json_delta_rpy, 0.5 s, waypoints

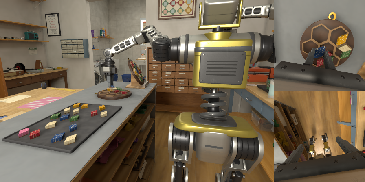R 394 -89 295, 0 0 -100, 0 -100 0, 110. L 287 606 85, 0 0 -100, 100 1 0, 29. Base. Camera -755 106 313, 93 28 -24, 29 -96 -1

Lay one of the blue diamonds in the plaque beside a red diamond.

{"right": {"position": {"x": -0.2, "y": 0.0, "z": 0.1}}, "left": {"position": {"x": 19.6, "y": 1.2, "z": -20.7}, "rotation": {"roll": -0.1, "pitch": -0.3, "yaw": 6.8}, "grip": 0.18}, "base": {"forward": -0.1, "left": 0.0, "turn_left": 0.0}}
